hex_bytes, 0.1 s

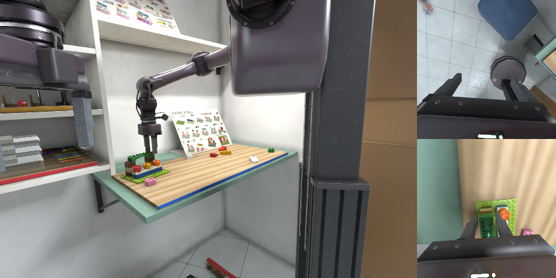R -265 202 891, 0 100 0, 79 0 -62, 40. L -205 49 252, 0 100 0, 19 0 98, 110. Base. Camera 308, -1 17 98, 100 4 0

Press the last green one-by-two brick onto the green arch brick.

88884F7947FD8047C6961800800800800800800000800800800
